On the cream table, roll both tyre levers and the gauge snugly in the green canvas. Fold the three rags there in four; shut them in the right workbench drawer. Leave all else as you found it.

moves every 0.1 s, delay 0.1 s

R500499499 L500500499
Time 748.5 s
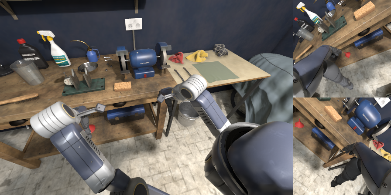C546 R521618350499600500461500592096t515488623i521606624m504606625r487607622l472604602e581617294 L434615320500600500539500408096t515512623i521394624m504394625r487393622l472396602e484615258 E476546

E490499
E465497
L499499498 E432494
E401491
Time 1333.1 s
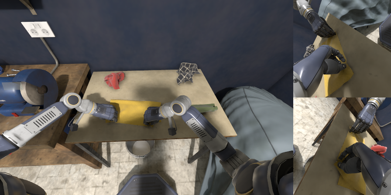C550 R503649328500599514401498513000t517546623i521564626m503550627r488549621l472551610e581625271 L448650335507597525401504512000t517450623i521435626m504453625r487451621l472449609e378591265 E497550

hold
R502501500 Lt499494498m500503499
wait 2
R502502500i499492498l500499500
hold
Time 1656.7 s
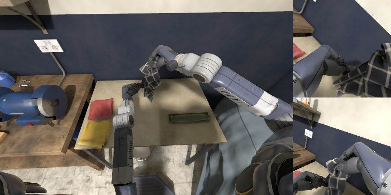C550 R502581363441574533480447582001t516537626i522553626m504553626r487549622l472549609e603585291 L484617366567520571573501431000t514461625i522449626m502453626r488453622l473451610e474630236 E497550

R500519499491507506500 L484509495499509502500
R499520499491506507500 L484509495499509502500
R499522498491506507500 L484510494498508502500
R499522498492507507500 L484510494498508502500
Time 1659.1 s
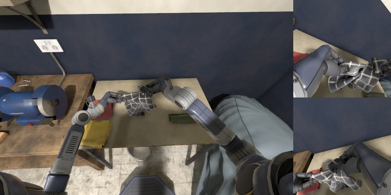C550 R500615362422558524530500595001t515537626i522552626m504553626r487550622l472549609e586619278 L464631359590534528530500405000t514461625i522449626m502453626r488453622l473451610e416632243 E497550

hold
hold
hold
hold
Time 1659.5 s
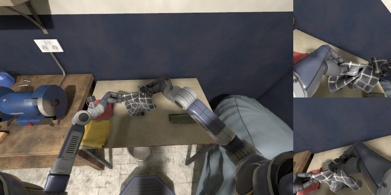C550 R500615362422558524530500595001t515537626i522552626m504553626r487550622l472549609e586619278 L464631359590534528530500405000t514461625i522449626m502453626r488453622l473451610e417632243 E497550

R501499499t503528489m501492496
R503499499t502516494i498495498m500500498r499505501l498507501
R503500499t500495499i499513501m500516500r499520501l497518502
R503500499t500479499i499521500m500520500r500528500l500530500
R503500499t500474499i499523499m500523499r500524499
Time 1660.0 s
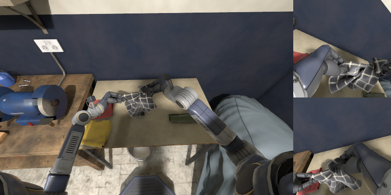C550 R501615362422558524530500595016t515533625i521562627m504566626r486567623l470566611e587619277 L464631359590534528530500405000t514461625i522449626m502453626r488453622l473451610e417632243 E497550

R504500499500500501500t500480499i500518498r501511498 L500498499500500501500
R506501498500499502500t500492499i500509499m500507499r501505499l501506499e506500493 L501492499501500505500
R510503496501499503500t500499500e508501488 L503485499502500509500
R512504495501499503500 L505481498502500512500
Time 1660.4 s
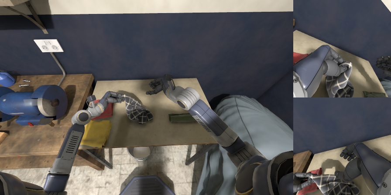C550 R504615361421556524529500596051t515514624i521580625m504579625r487580622l472582610e589619273 L465628359587540528530503405000t514461625i522449626m502453626r488453622l473451610e415632245 E497550

R512504495501499503500 L505481498502500512500
R512504496501499503500 L504482499502501512500
R512504496501500503500 L504482499502501512500
R512504496501500504500 L504481499502500512500
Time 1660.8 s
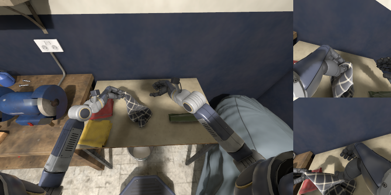C550 R508617360418552524528500596050t515514624i521580625m504579625r487580622l472582610e591621266 L466622359580553529528510405000t514461625i522449626m502453626r488453622l473451610e410629250 E497550

R511504495501499504500 L505482499502500511500
R512505495501499503500 L505482499502501511500e486488520
R512504496501499503500 L504482499502501512500e485486522
R511504496501499503500 L505482499502500512500e488486522
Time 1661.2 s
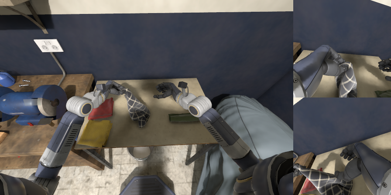C550 R513619358415547524528500596050t515514624i521580625m504579625r487580622l472582610e594620260 L467614359570565530525518405000t514461625i522449626m502453626r488453622l473451610e404624259 E497550

R511504496501499503500 L505482499502500512500
R512504495501499503500 L505482499502500512500
R511505495501499503500 L505481498502500511500
R506505496500500502500 L504479498502501510500
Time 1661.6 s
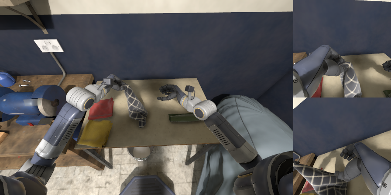C550 R519621357413542524526499597050t515514624i521580625m504579625r488580622l472582610e598618254 L469606359555577533521526406000t514461625i522449626m502453626r488453622l473451610e401618269 E497550

R501504497500500502500 L504476498501501509500
R498504497 L504475498501500508500
R498505497 L504475498501500507500e494475526
R498504497500500501500 L504475498501501507500
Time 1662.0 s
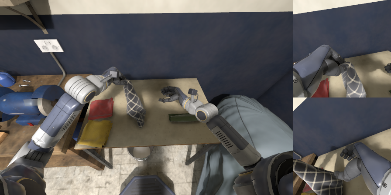C550 R519623356412541524526500596050t515514624i521580625m504579625r488580622l472582610e598618253 L471596359545582534517530406000t515461625i522449626m502453626r488453622l473451610e398608280 E497550

R499504497 L504474498502501508500
R499505497500500501500 L505475498502501508500
R499504497501500501500 L505475498501500508500
R499504497 L504475498501500508500
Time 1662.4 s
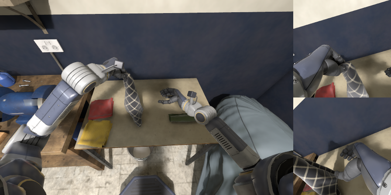C550 R518625355411539524526500596050t515514624i521580625m504579625r488580622l472582610e597619251 L472587358537586535512533406000t515461625i522449626m502453626r488453622l473451610e398597291 E497550

R498505497500500501500 L504475498501500508500e503470521
R498505497500500501500 L504475498501500508500e503469519
R498504497 L504475498501501508500e505470517
R498504497500500501500 L504475498501501507500e506472515
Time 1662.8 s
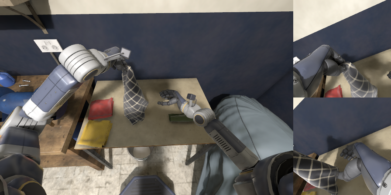C550 R517627354411538524526500596050t515514624i521580625m504579625r488580622l472582610e597619250 L474576358526589537508536407000t515461625i522449626m502453626r488453622l473451610e400584299 E497550

R499504497 L504476498501500507500
L503485498501500504500
hold
R499500499501500500500 L499499499
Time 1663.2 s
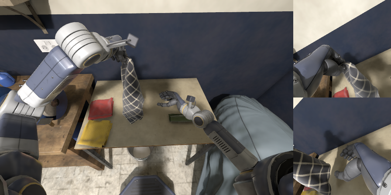C550 R517629354410537524526500596050t515514624i521580625m504579625r488580622l472582610e597619250 L475568358519591538505537407000t515461625i522449626m502453626r488453622l473451610e402577303 E497550

hold
hold
hold
hold
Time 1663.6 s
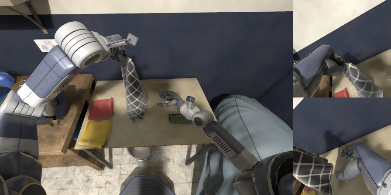C550 R517629354410537525526500596050t515514624i521580625m504579625r488580622l472582610e597619250 L475568358519591538505537407000t515461625i522449626m502453626r488453622l473451610e402577303 E497550

hold
hold
hold
hold
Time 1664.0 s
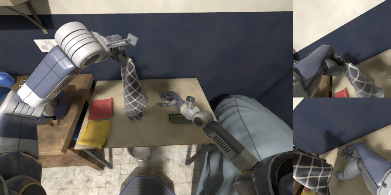C550 R517629354410537525526500596050t515514624i521580625m504579625r488580622l472582610e597619250 L475568358519591538505537407000t515461625i522449626m502453626r488453622l473451610e402577303 E497550

L499500499
hold
hold
hold
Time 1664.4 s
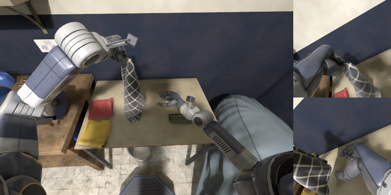C550 R517629354410537525526500596050t515514624i521580625m504579625r488580622l472582610e597619250 L475568358519591538505537407000t515461625i522449626m502453626r488453622l473451610e402577303 E497550

hold
hold
hold
hold
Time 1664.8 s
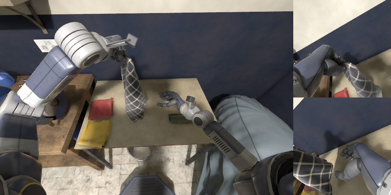C550 R517629354410537525526500596050t515514624i521580625m504579625r488580622l472582610e597619250 L475568358519591538505537407000t515461625i522449626m502453626r488453622l473451610e402577303 E497550

hold
hold
hold
hold
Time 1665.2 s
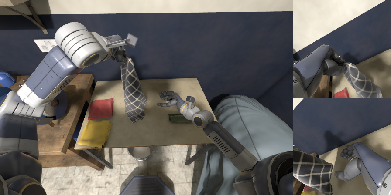C550 R517629354410537525526500596050t515514624i521580625m504579625r488580622l472582610e597619250 L475568358519591538505537407000t515461625i522449626m502453626r488453622l473451610e402577303 E497550

hold
hold
hold
hold
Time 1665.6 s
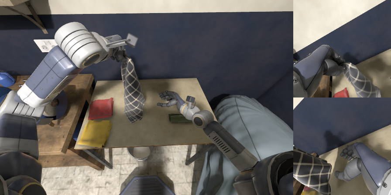C550 R517629354410537525526500596050t515514624i521580625m504579625r488580622l472582610e597619250 L475568358519591538505537407000t515461625i522449626m502453626r488453622l473451610e402577303 E497550

hold
hold
hold
hold
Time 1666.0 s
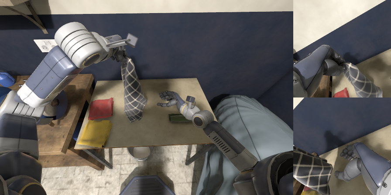C550 R517629354410537525526500596050t515514624i521580625m504579625r488580622l472582610e597619250 L475568358519591538505537407000t515461625i522449626m502453626r488453622l473451610e402577303 E497550

hold
hold
hold
hold
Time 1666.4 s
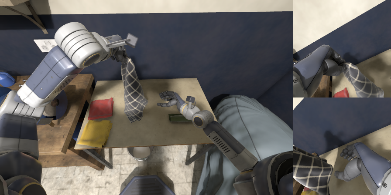C550 R517629354410537525526500596050t515514624i521580625m504579625r488580622l472582610e597619250 L475568358519591538505537407000t515461625i522449626m502453626r488453622l473451610e402577303 E497550

hold
hold
hold
hold
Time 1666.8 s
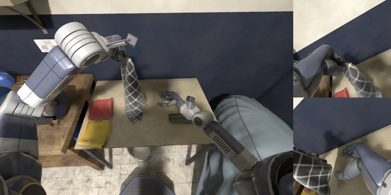C550 R517629354410537525526500596050t515514624i521580625m504579625r488580622l472582610e597619250 L475568358519591538505537407000t515461625i522449626m502453626r488453622l473451610e402577303 E497550

hold
hold
hold
hold
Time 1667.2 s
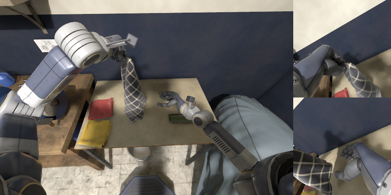C550 R517629354410537525526500596050t515514624i521580625m504579625r488580622l472582610e597619250 L475568358519591538505537407000t515461625i522449626m502453626r488453622l473451610e402577303 E497550

hold
hold
R500500499500498501500 L499499498502506501500
R500500500500496502500e524474519 L498500498504512501500
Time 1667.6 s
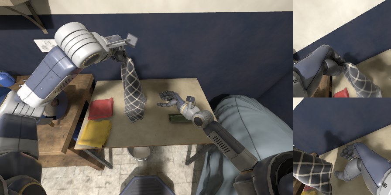C550 R517629354410536524525500597050t515514624i521580625m504579625r488580622l472582610e599618251 L474568358520590538501539408000t515461625i522449626m502453626r488453622l473451610e401578302 E497550

R501500501500495502500 L497500498505514500500
R501501501500496502500 L498500498506513500500
R502502502500496502500 L498500498506513500500
R502501502501496502500e523431551 L498499497505514500500
